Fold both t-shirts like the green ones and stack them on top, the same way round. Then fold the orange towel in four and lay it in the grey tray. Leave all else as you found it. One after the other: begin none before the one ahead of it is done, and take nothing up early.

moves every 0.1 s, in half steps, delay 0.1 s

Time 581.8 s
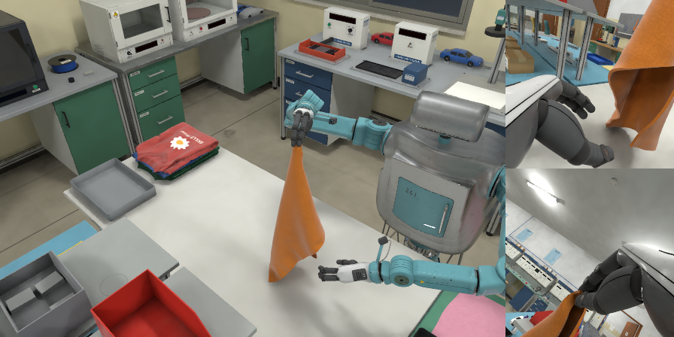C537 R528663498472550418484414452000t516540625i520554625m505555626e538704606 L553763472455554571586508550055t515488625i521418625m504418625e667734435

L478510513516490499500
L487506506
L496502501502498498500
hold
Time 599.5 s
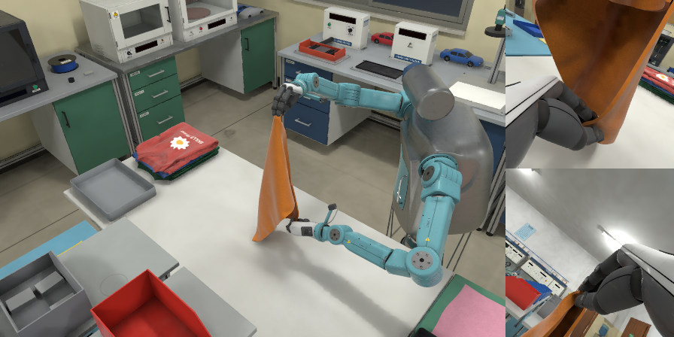C537 R517663541452550428473414458000t516540625i520554625m505555626e589696630 L530773535481547586598500521000t514463625i521452625m504453625e616741451

hold
hold
hold
hold
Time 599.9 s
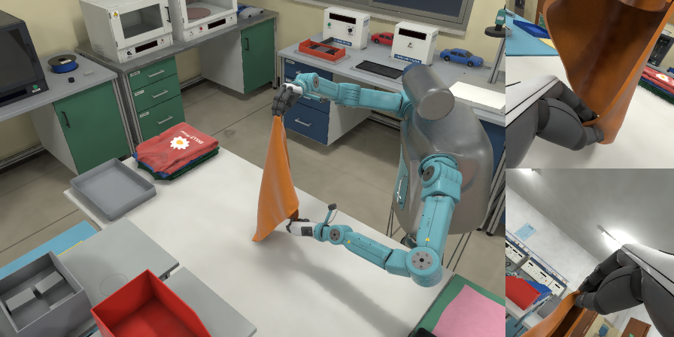C537 R517663541452550428473414458000t516540625i520554625m505555626e589696630 L530773535481547586598500521000t514463625i521452625m504453625e616741451

hold
hold
hold
hold
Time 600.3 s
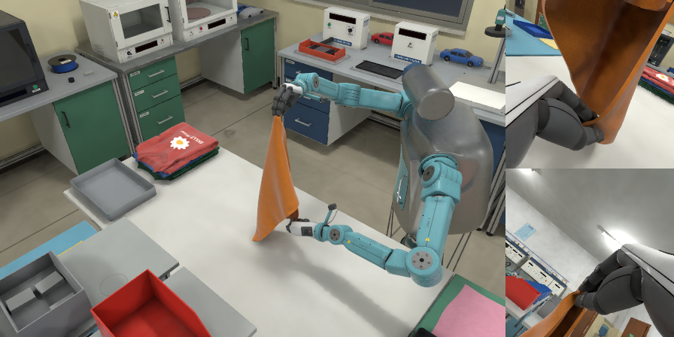C537 R517663541452550428473414458000t516540625i520554625m505555626e589696630 L530773535481547586598500521000t514463625i521452625m504453625e616741451

hold
hold
hold
hold
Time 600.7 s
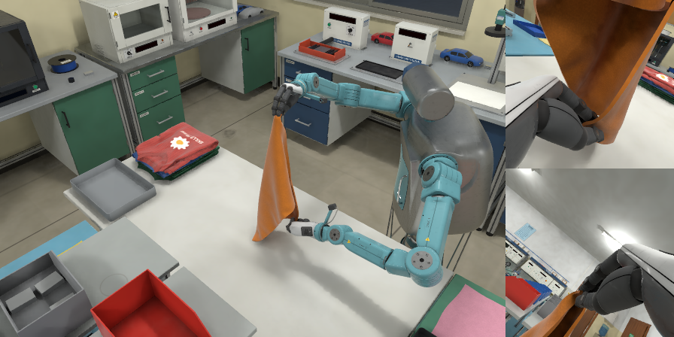C537 R517663541452550428473414458000t516540625i520554625m505555626e589696630 L530773535481547586598500521000t514463625i521452625m504453625e616741451

hold
hold
hold
hold
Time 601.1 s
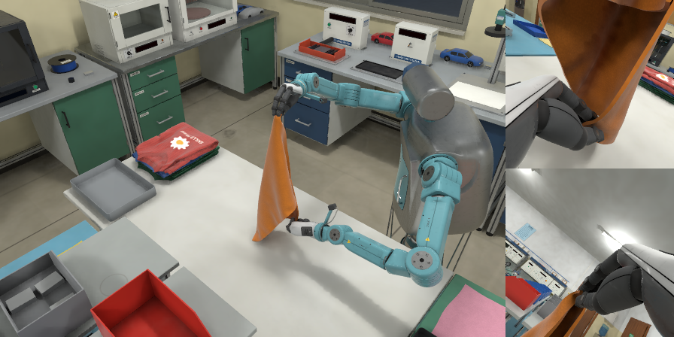C537 R517663541452550428473414458000t516540625i520554625m505555626e589696630 L530773535481547586598500521000t514463625i521452625m504453625e616741451

hold
hold
hold
hold
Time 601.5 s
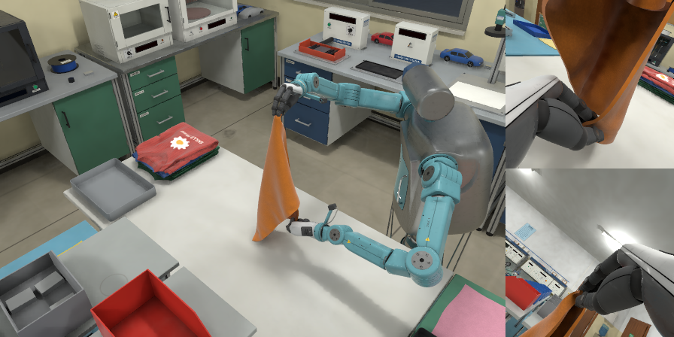C537 R517663541452550428473414458000t516540625i520554625m505555626e589696630 L530773535481547586598500521000t514463625i521452625m504453625e616741451

hold
hold
hold
hold
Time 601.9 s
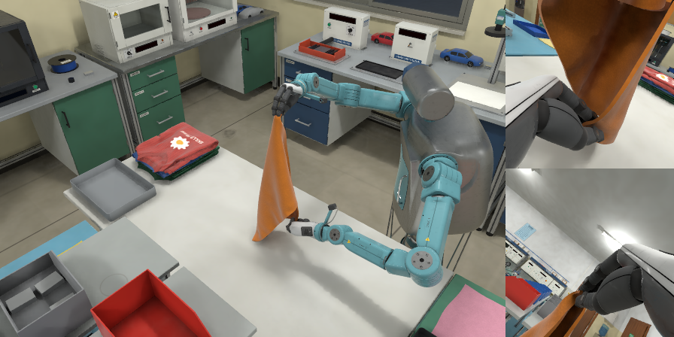C537 R517663541452550428473414458000t516540625i520554625m505555626e589696630 L530773535481547586598500521000t514463625i521452625m504453625e616741451

hold
hold
hold
L502500498
R502500502500496500500 L515500492498498500500
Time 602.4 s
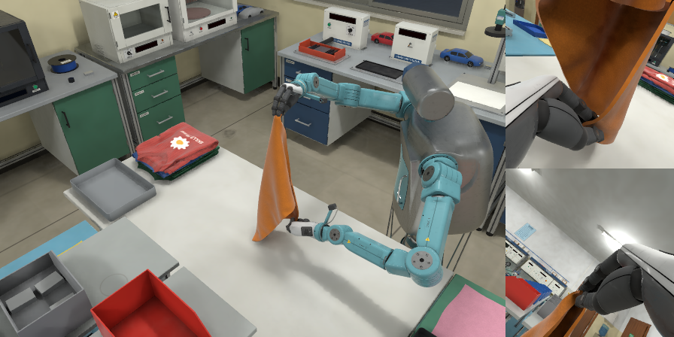C537 R517663541452550428473414458000t516540625i520554625m505555626e589696630 L530773535481547586598500521000t514463625i521452625m504453625e616741451

R503500505500494500500 L529498486496498499500
R507502507500492500500e499506506 L535498481494496499500
R507502509500490500500e501504508 L538496478494496499500
R508506511500490500500e496504510 L541496474494496497500
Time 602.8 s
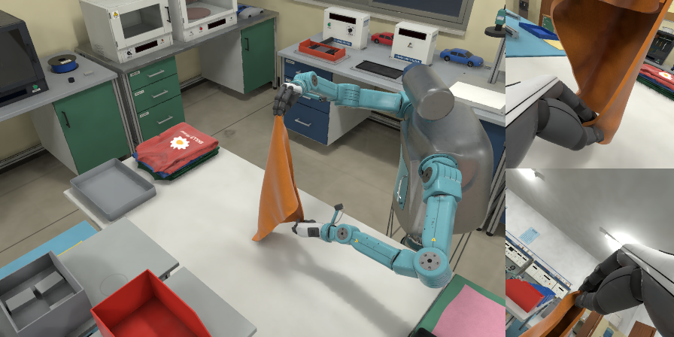C537 R518663542456550426475414456000t516540625i520554625m505555626e589697630 L536773531479550584597500524000t514463625i521452625m504453625e621739448

R508508511500490500500e498510512 L541494470492496497500
R510510514500488500500e498510514 L542494468492494499500
R512510516500486500500e499510516 L540492466492494499500
R513512518498486500500e497516518 L540490466492496497500
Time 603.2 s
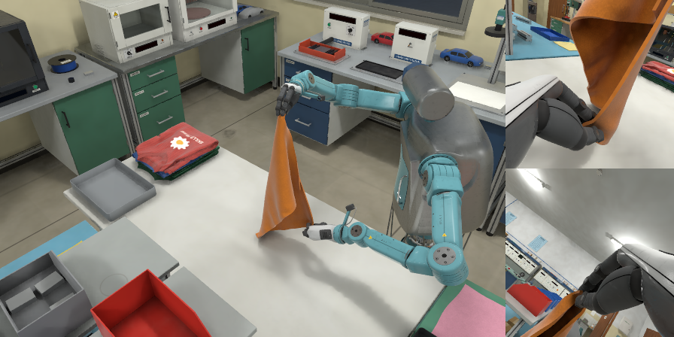C537 R520665545462550422478414455000t516540625i520554625m505555626e588698633 L545772525477555581596500528000t514463625i521452625m504453625e627730443

R515514521498486500500e499518522 L540488468492496497500e490372498
R517516523500486500500e498516524 L540486468492496497500e499392504
R516516525500486500500 L535482459492494499500e526426502
R518520529502480498500 L536482453488500496500e542436503
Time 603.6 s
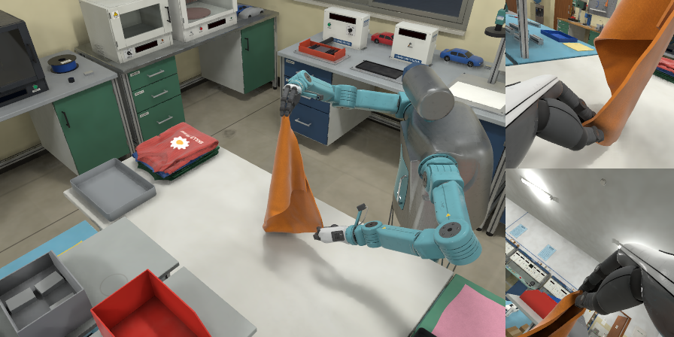C537 R523668549470550419483413453000t516540625i520554625m505555626e588701637 L553769517475560576595500531000t514463625i521452625m504453625e628706442

R514524537506472499500 L535480447483506495500e550430506
R515532547506468499500 L530474438479508493500e553424512
R516538553506466499500 L523466433477510492500e556426517
R519540558508466499500 L512462435477510494500e545430523
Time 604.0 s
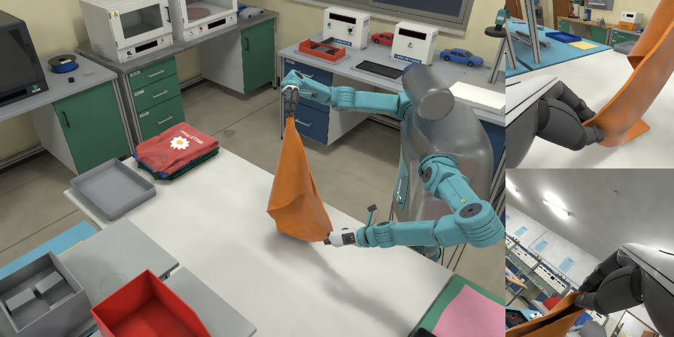C537 R527674557487553416493415448000t516540625i520554625m505554626e587704639 L560765505480570568596500528000t514463625i521452625m504453625e638691443

R523542556511464498500e503478494 L503460444477512494500e524430530
R530540551512466500500e501474496 L487458455477516494500
R537536546516468503500 L471456469476520496500
R544538541518468503500 L455456475478522499500e462448536
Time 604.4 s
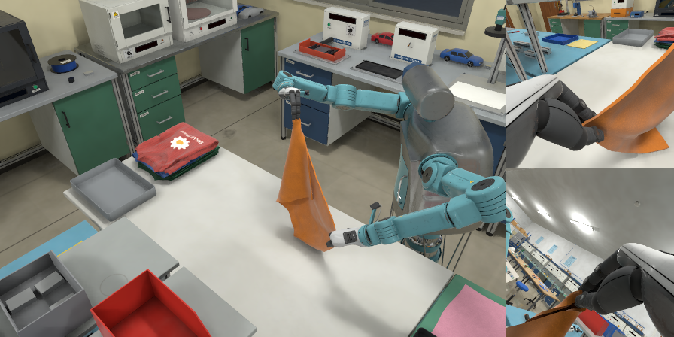C537 R534683569507558419507419442000t516540625i520554625m505554626e588702638 L560756493489582556598501517000t514463625i521452625m504453625e644677449

R548538542519468505500 L445454475480526501500e454454537
R548538542521470505500 L439450478480526501500e450464533
R548538540521470505500 L436450480480526501500e449474528
R547536536521470505500 L438452482480526501500e449482528
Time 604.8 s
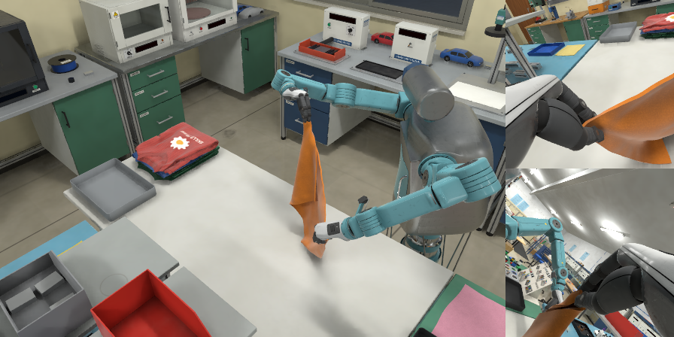C537 R544691579522569431524428435000t517540625i520554625m505554626e588701640 L548746488499590544600501499000t514463625i521452625m504453625e634667457

R543536533521470505500 L439454486480526501500
R538532528519474505500 L445456491482524501500
R535530524515480506500 L452460498485522504500
R534530518513484508500 L453462505485520506500e464504512
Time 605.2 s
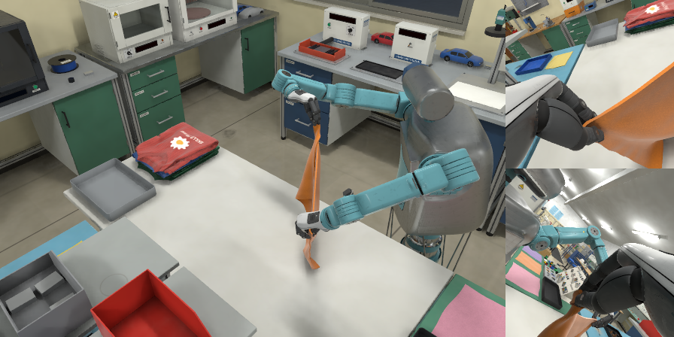C537 R553699586530579446540438432000t517540625i520554625m505553625e588702642 L536737485506595530598500480000t514463625i521452625m504453625e623664463

R535530512513488508500e504518539 L452464509487520506500
R537528508513488508500 L451466512489520506500
R538526504511490506500 L451468516489520506500
R536524500509490506500 L450468520489518506500
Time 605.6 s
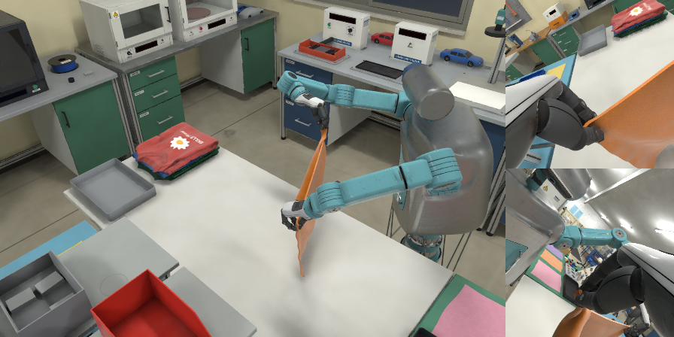C537 R561705589530585457550448431000t517540625i520554625m505553625e588706649 L526729486506598520594501465000t514463625i521452625m504453625e615665466

R535522495509490508500 L452470525489518506500
R533522493509490508500 L453472527489518506500e457510526
R532520491509490506500 L453474529489516506500e458518520
R530518487509492506500 L455476529491514507500e457522517
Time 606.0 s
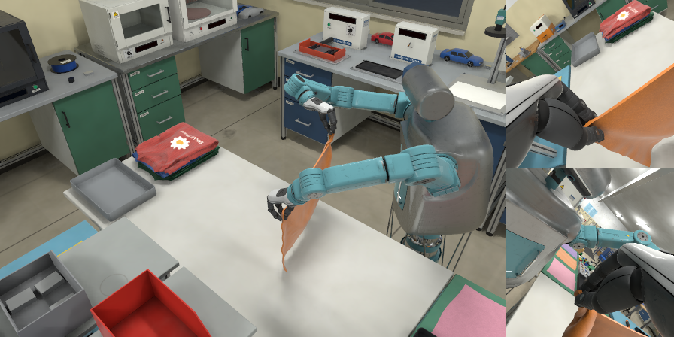C537 R568710588528589465558455432000t517540625i520554625m505553625e589710654 L515723492504599511588501452000t514463625i521452625m504453625e605666472

R530518487507492505500 L457478528491514505500e458522522
R529516486507492505500 L461480528491514505500e459520526
R525514486507494505500 L465482531491514505500e463520527
R521512485505494505500 L469484529493512505500e465518527
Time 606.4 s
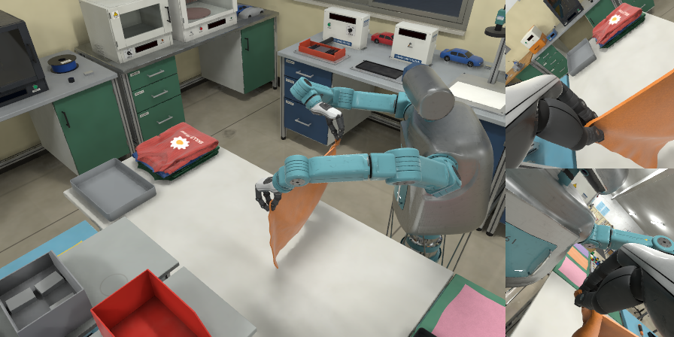C537 R574714585525592472563462432000t517540625i520554625m505552625e589712654 L506719498502600504582501443000t514463625i521452625m504453625e596671477

R518512487506494503500 L472486526495510503500e467520527
R511508492504496503500 L481490517e475516518
L491496505498502502500
hold
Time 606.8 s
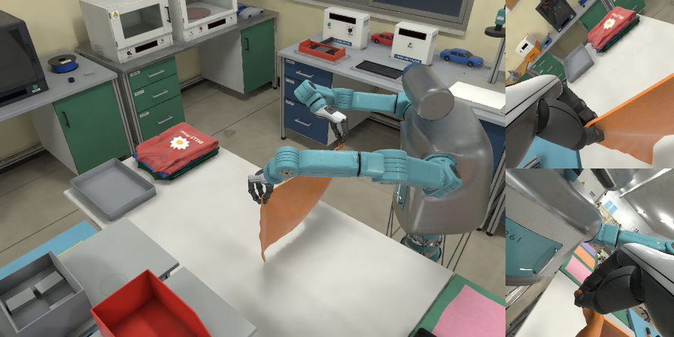C537 R577716583524594475566466433000t517540625i520554625m505552625e589712654 L501716502501600500579500438000t514463625i521452625m504453625e589675482

hold
L500500500
hold
R502500500
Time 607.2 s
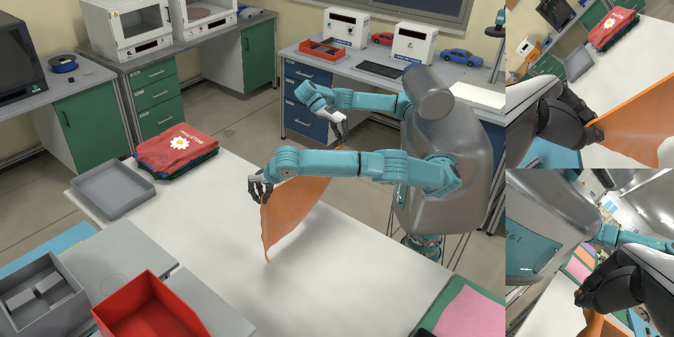C537 R577716583524594475566466433000t517540625i520554625m505552625e589712654 L501716502500600500579500438000t514463625i521452625m504453625e589674482

hold
hold
hold
hold
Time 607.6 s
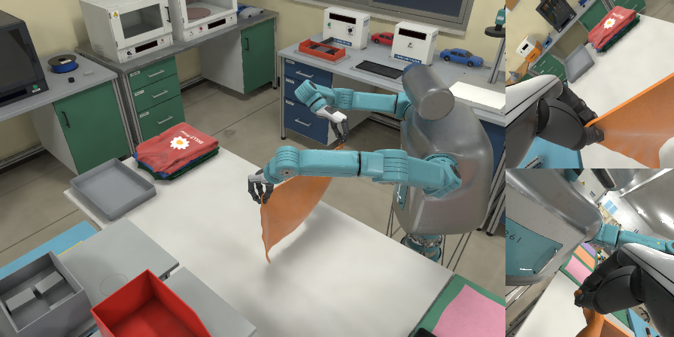C537 R577716583524594475566466433000t517540625i520554625m505552625e589712654 L501716502500600500579500438000t514463625i521452625m504453625e589674482

hold
hold
hold
hold
